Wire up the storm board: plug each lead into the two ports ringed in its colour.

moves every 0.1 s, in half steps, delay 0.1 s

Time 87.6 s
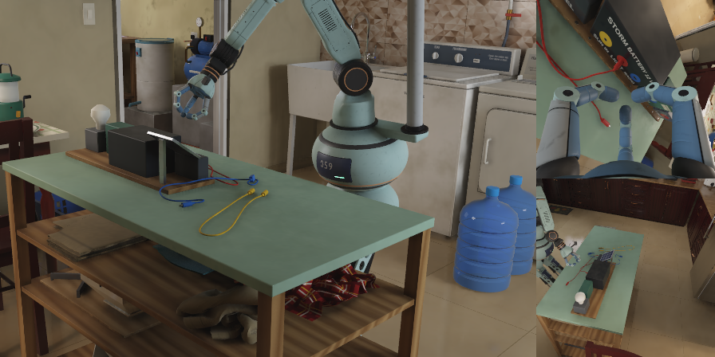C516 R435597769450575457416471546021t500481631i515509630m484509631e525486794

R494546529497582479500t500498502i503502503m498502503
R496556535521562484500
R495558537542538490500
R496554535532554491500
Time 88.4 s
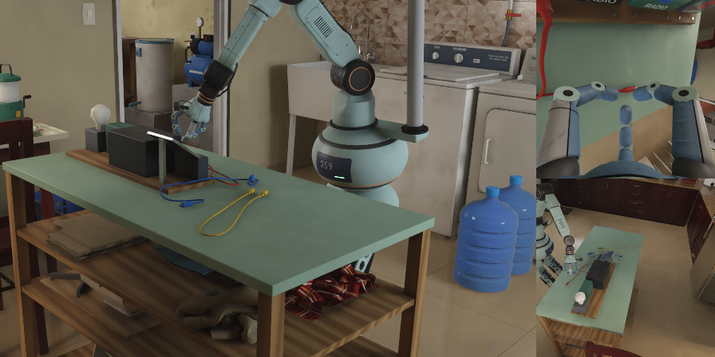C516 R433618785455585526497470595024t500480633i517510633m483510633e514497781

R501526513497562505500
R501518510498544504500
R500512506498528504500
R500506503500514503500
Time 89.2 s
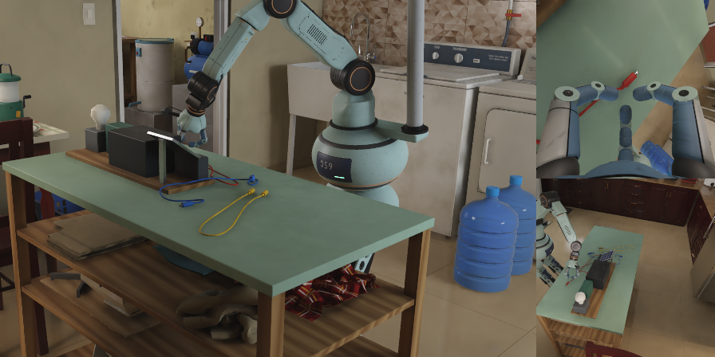C516 R434625789471585544549474583024t500480633i517510633m483510633e506506777

R497504505500498500500
R493512514500496500500
R490522522500492500500
R487526525500490500500
R489526523500490500500
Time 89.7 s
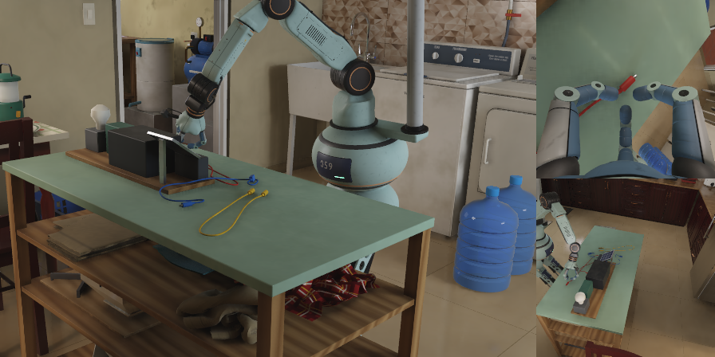C516 R432628792470585543546474585024t500480633i517510633m483510633e505507778

R489526521500492500500
R492520512
R497510505
hold
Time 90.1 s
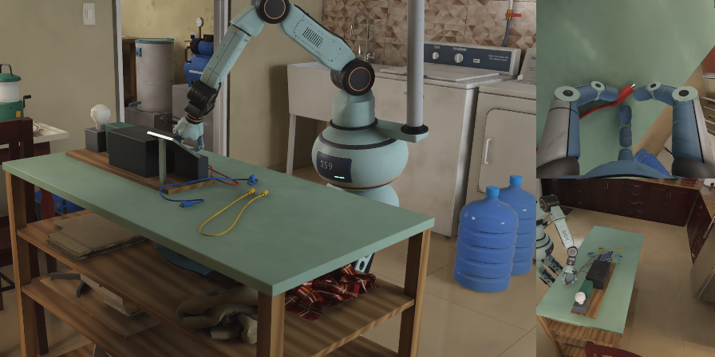C516 R430633796468585542542473587024t500480633i517510633m483510633e502510780

hold
hold
hold
hold
R499502501
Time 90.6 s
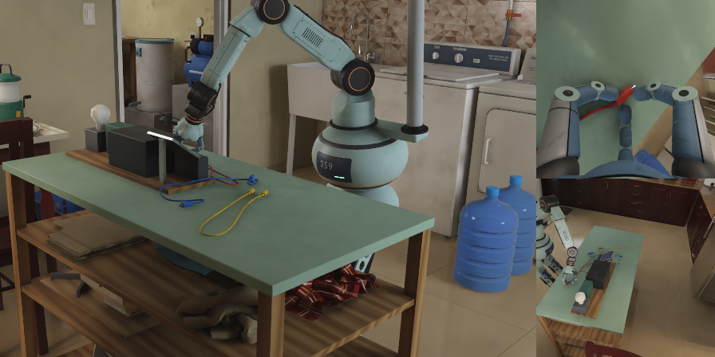C516 R430633797467585542542473587024t500480633i517510633m483510633e501510780

hold
R499504501
Rt500505500i496497500m504497500
R499504501
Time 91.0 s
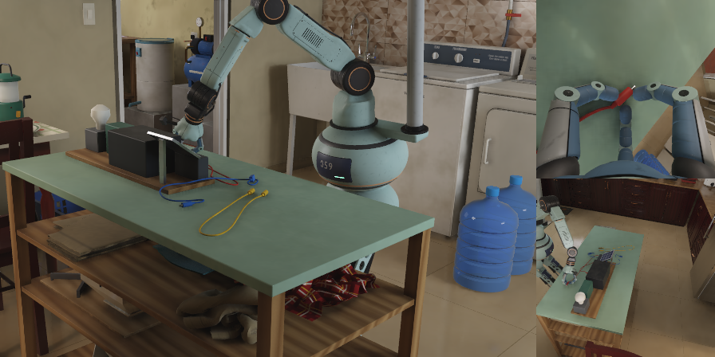C516 R430634797467585541542474587023t500481632i517510633m483510632e501511780

Rt500505500i495497500m504497500
Rt500504500i499500500m504497500
Rt500500499i497499498m502499499
Rt500501498i495497497m504498497
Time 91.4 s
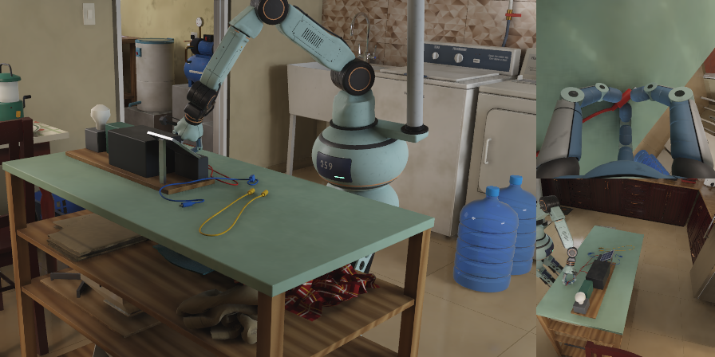C516 R430634797467585541542474587015t500486633i514508633m487508633e501511780

Ri495497497
R501496499i497498499m502498498
R503488497i499499501m502498498
R506474492t500504498i499499501m504497497
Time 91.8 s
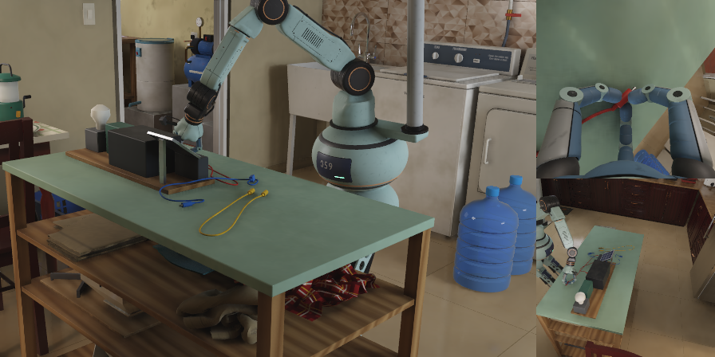C516 R430634797467585542542473587011t500485632i510506630m488508632e501511780

R512464487i500500501m503497498
R511464485
R511472488m503496497
R506486492i500499500
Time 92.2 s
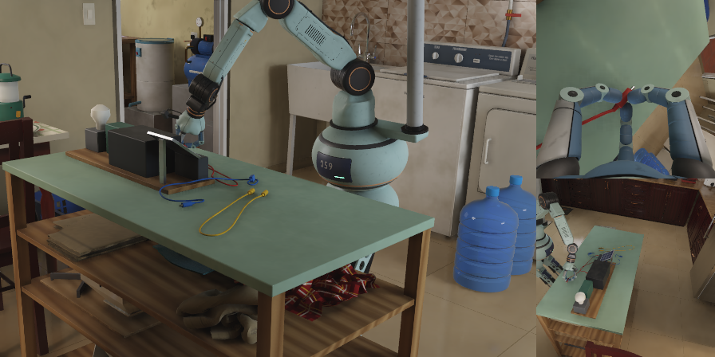C516 R432627794467585541542474587011t500486632i510506631m488508632e505506780

hold
hold
hold
hold
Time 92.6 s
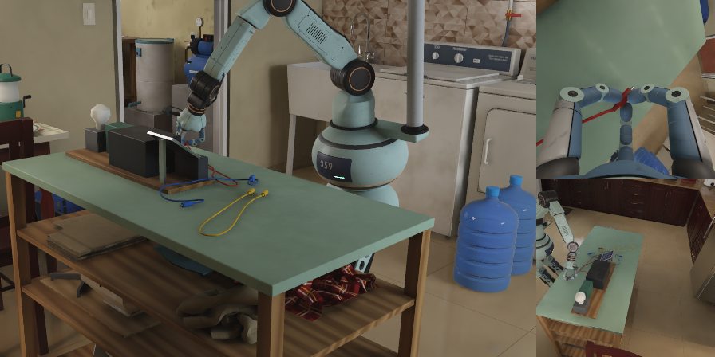C516 R432625793467585542542473587011t500486632i511505631m488508632e507505780

R504492499501488499500i499500500m504494496
R509484498501476499500t500504498
R513472494504460499500
R515460487506446498500t500504497m504494496
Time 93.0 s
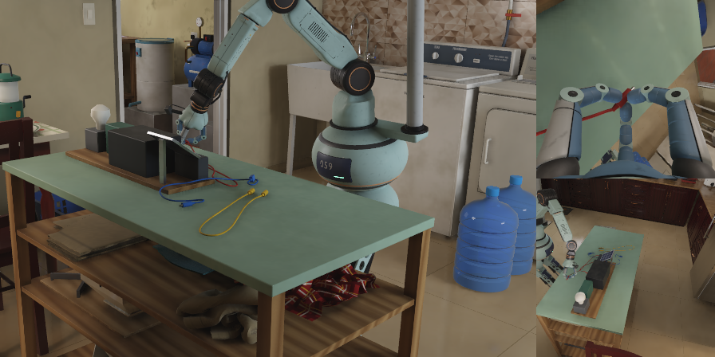C516 R433623793463585538530472591011t500486632i510505631m488507632e508502780

R516452475503434500500t500505497i499499500m505493495
R509446465499424501500t500506496i498499499m506493494
R493444453496422504500i497498499m507492494
R471446443488426508500
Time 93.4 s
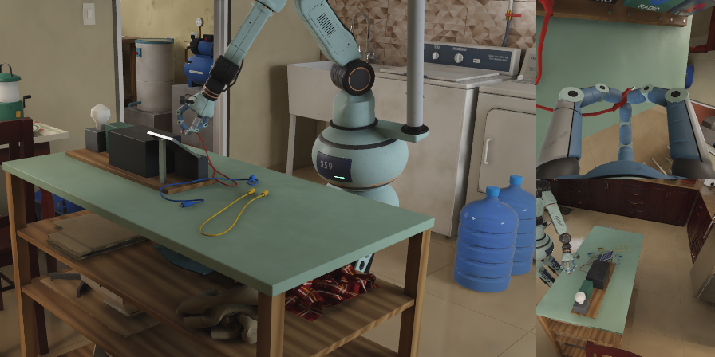C516 R436613787449584519487471595011t500486632i510505631m488507632e519491785

R448450439471446510500
R431452441461462510500i499499500m507492493
R424464447479446513500
R426476456503424519500
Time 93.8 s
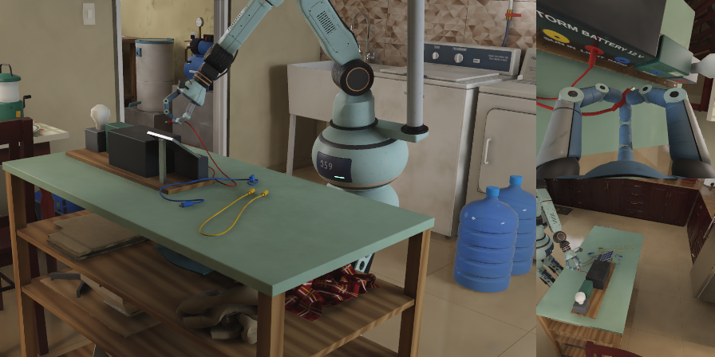C516 R424601771443579477446485582010t500486632i509504631m488507632e521489790

R440490468513424518500i500500501
R456496480513440515500
R467498487511456512500i502501502m506493494
R478500493507472507500t500505497m505494495
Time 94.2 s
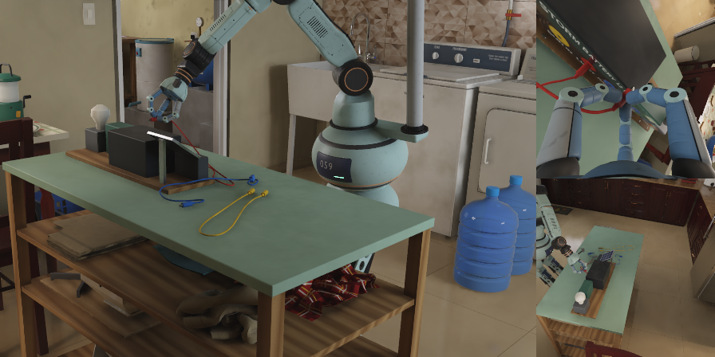C516 R413599765451576457416472547010t500486632i509505631m488507632e511496793

R489500496504486504500
Rt500505496
hold
hold
hold
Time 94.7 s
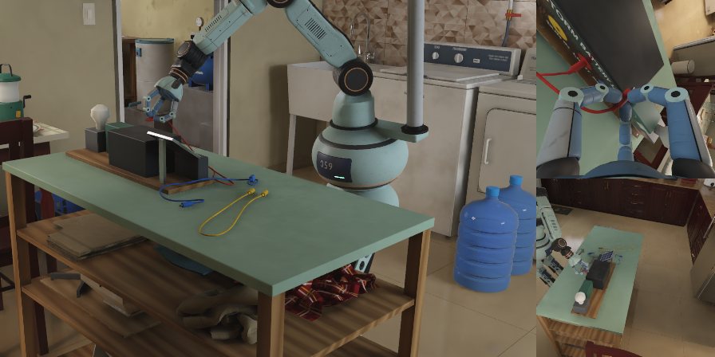C516 R411599764454576454412467534011t500486632i510506632m488507632e508498794

R492510494504500496500
R487520488508500491500
R488520489
R493516495503500497500t500503498m504496497
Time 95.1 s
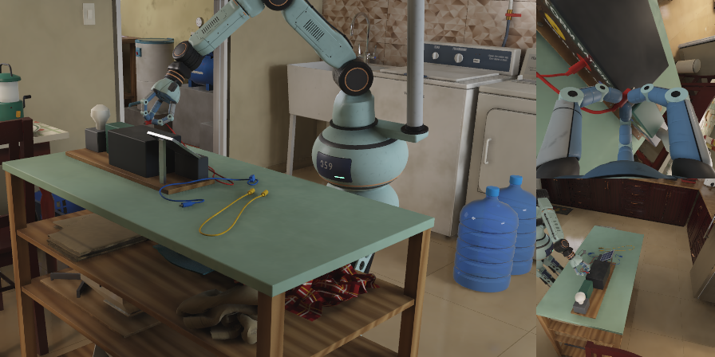C516 R409602762457579456411470533011t500486632i511506632m488507632e507500793

R500512500497500503500t500501499m501499499
R503510500493500507500t500499500i501500500m499501500
R503512500488500511500t500497500i502501500m497501500
R501514501488500513500t500495500i503501500m495501500
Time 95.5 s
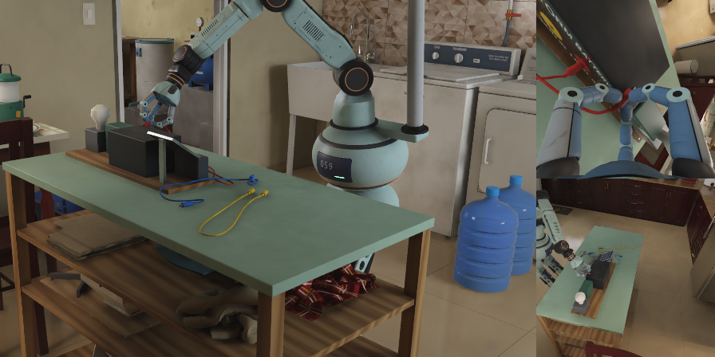C516 R409603762454576454412468534013t500485632i512507632m488508632e505501793

R503514503488500513500
R501512501490500509500t500505500i501501501m504498500
R499510501494500505500t500505501i501501501m504498501
Rt500505501
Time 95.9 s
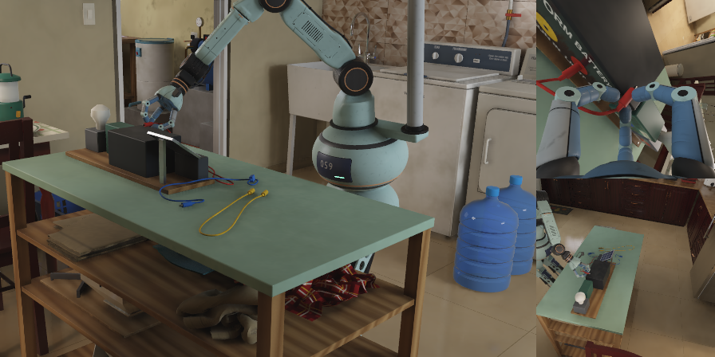C516 R409604762448568448415464537020t500482632i516509632m485508632e505502794

Rt500499500i501501501m504498500
Rt500501499i499500500m502499499
Rt500503498i495497498m504498497
R500504497499500501500i494496497
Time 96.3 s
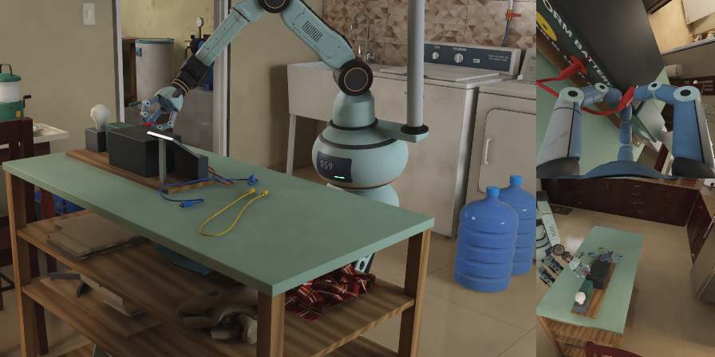C516 R409605762448567447415463537017t500486633i518511632m489507633e504502794

R501506499494500505500
R504506499487498512500t500503498i493495497m503498498
R503506500478498520500t500503498i493495496m504497497
R501504501473500527500
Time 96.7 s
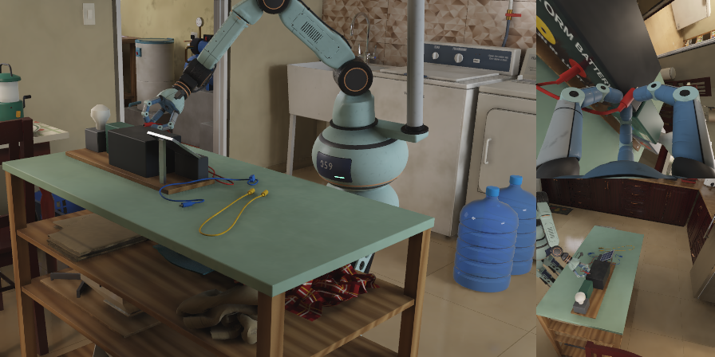C516 R409605762444559442417460540014t500487632i517510632m489507632e503503795

R501504504470502529500t500504498i493496496m505497497
R501502504470502532500
R502500509474502528500i496498498
R506496513479500521500t500504497i495498498m506496496
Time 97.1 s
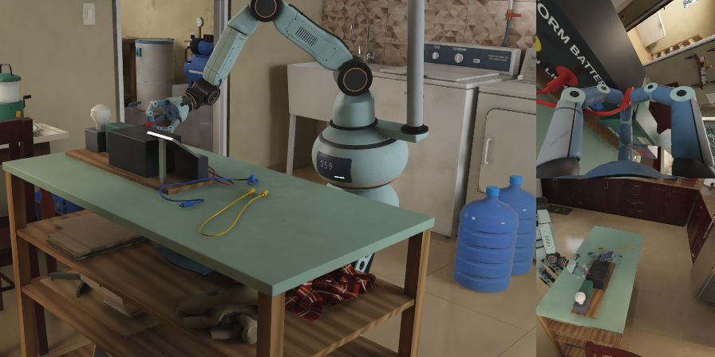C516 R409604762433532432427453550011t500488632i514507630m490506631e498509798

R518492524488500513500
R528492529t500503499i498499500m503497498
R528496529
R521498521499500501500
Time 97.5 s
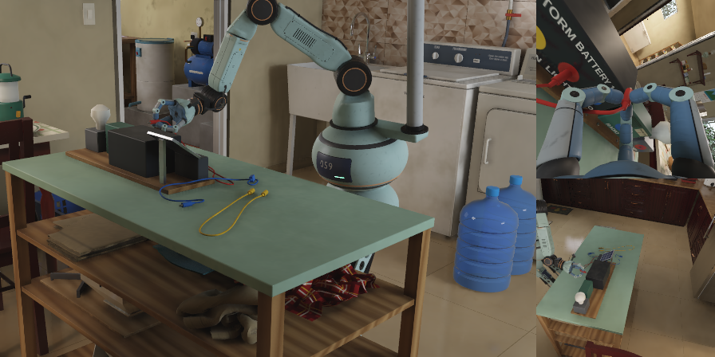C516 R414602767431521431431451554010t500488632i513507630m491506631e496512801

R511500512i497499499m504497498
R504500504
hold
hold
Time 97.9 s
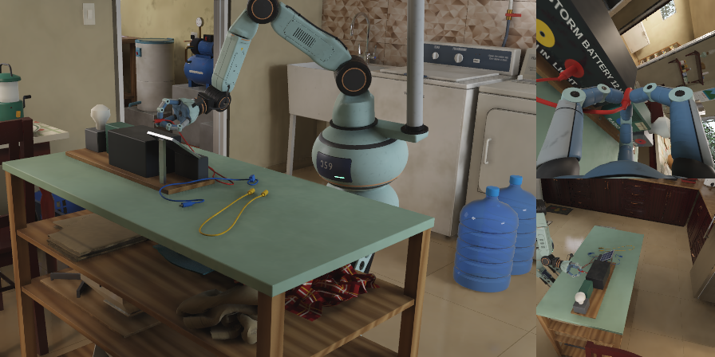C516 R416602769431521431431451554010t500488632i513507631m491506632e496511802

R490506509t500505497i496498498m505496496
R479512521499500499500t500508495i492496495m509494493
R465520539497502497500t500509494i490495493m511492491
R453528552495504497500t500509494
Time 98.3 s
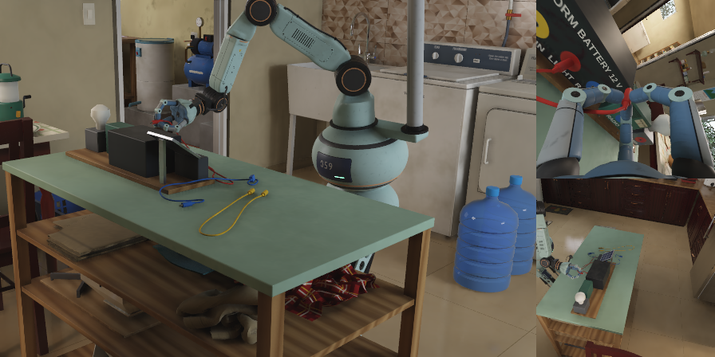C516 R413604772431521431431452554009t500489632i513507631m491506631e495513804

R444534563
R439536567496502498500
R441534566496502501500t500509494i489494492m512492491
R441536569t500510493i487493491m514491489
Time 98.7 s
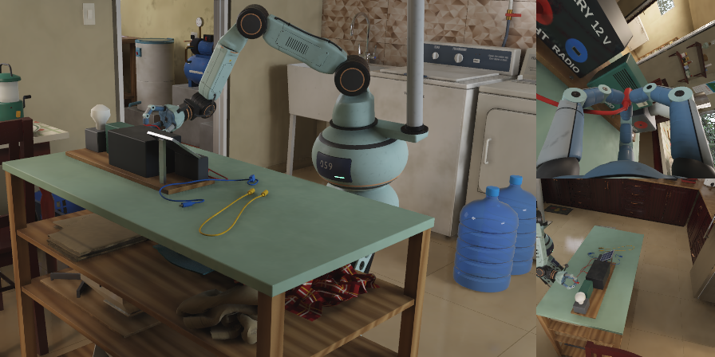C516 R400611786430519431431455557008t500489632i513507631m491506631e489524812

R441536569497500503500t500512492i486492489m515490487
R441534566498500504500i485492489m516490487
R444534563501500507500
R448532559501500507500
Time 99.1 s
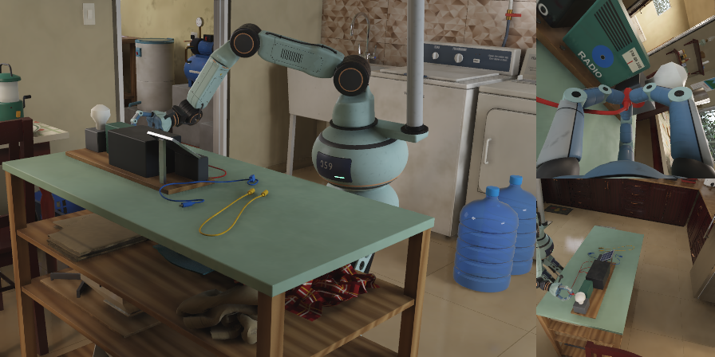C516 R387619801430516430432454557008t500490632i513507631m491506632e483540822

R463522543501500504500
R477514528501500504500
R489506512t500511493i486493490m514490488
Rt500509494i489494492m512492491
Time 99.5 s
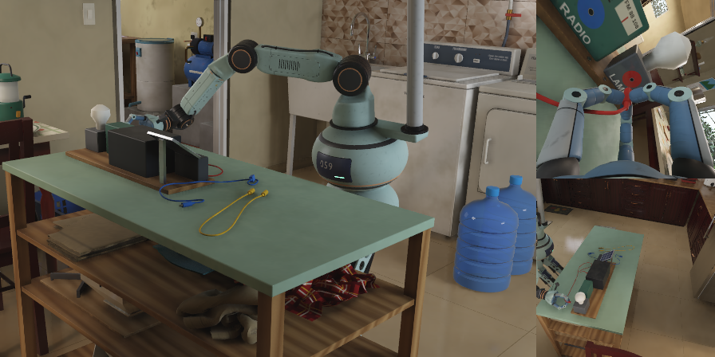C516 R380623809431514429433451556008t500490632i513507631m492506632e482554829

R500500500
R500500500
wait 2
R496498496t500510493i487493490m514491489
R491496490499498501500t500513491i484491487m516489485
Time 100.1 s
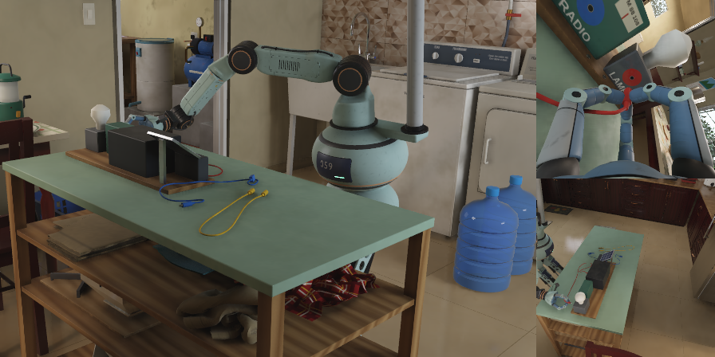C516 R379624810430514430434451556008t500490632i513507631m492506632e482555829

R487496485497496503500m517489485
R484496482496496504500i483491487
R487498482
R488498487
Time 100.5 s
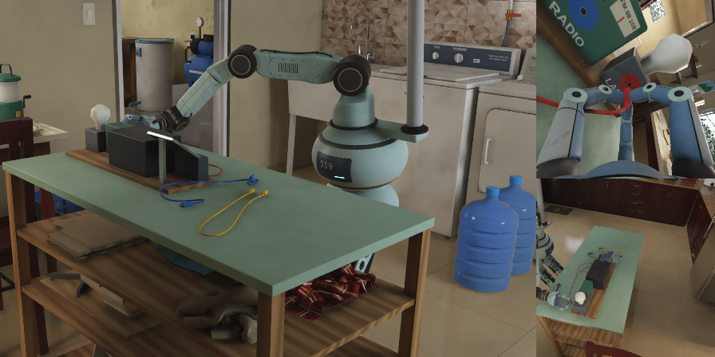C516 R377623806432511428433451556008t500490632i513507632m492506632e481559828

R492498491
R496500496
R497500497
hold
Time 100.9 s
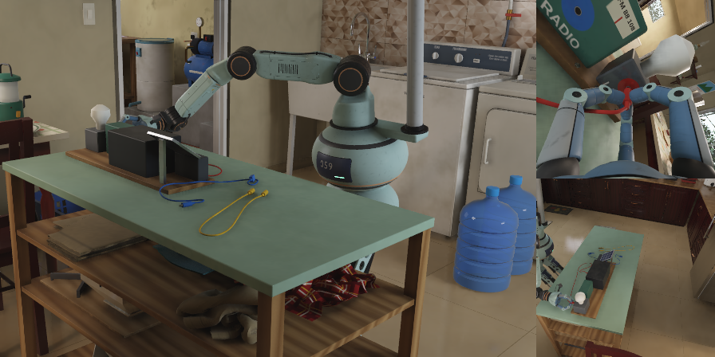C516 R375622805431511428433451556008t500490632i513507632m492507632e481560827

Rt500514490i482490485m518488483
Rt500516488i480489482m520487480
Rt500519484i475486476m525484474
R496500496t500520482i474485473m526483471
R493500493t500521482
R491500490
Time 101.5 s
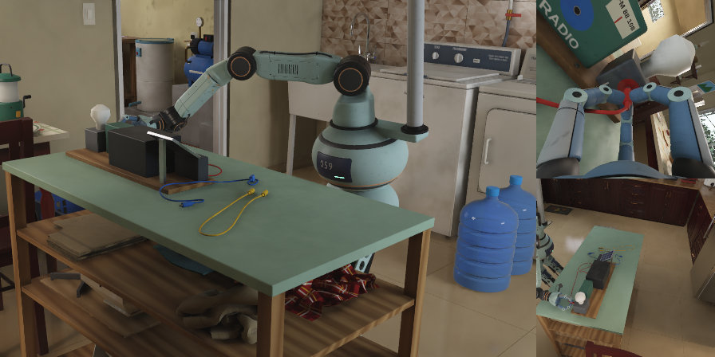C516 R375622804431511428433451556008t500490632i513507632m492507632e481560827

R487500485
R485500484
R485500484
hold
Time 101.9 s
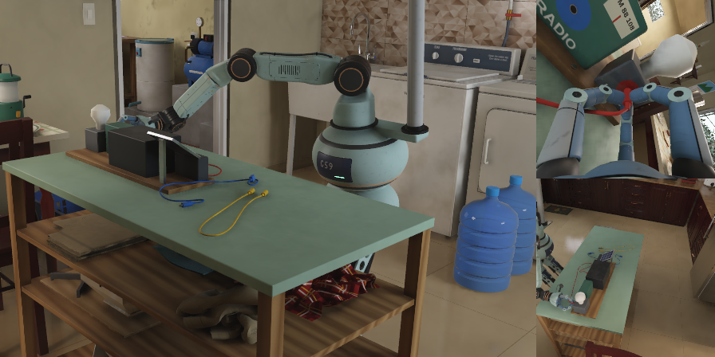C516 R373622803431511428433451556008t500490632i513507631m492507632e481562826

hold
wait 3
R495498491
R499498496
R500498500
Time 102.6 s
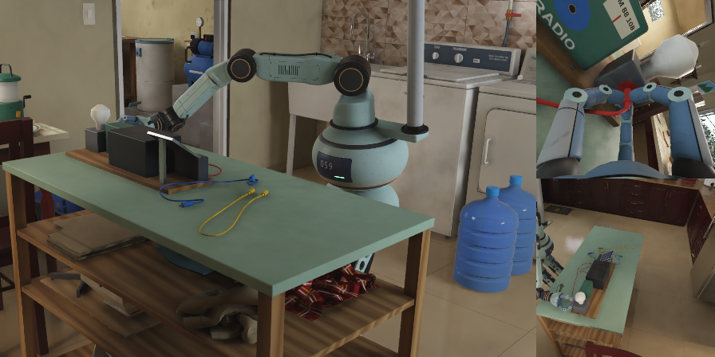C516 R373622803431511428433451556008t500490632i513507631m492507632e481562826

R503500503
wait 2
Rt500518484i476486476m524484474
Rt500507492i486492488m512491487
Rt500493499i500500498m496500498
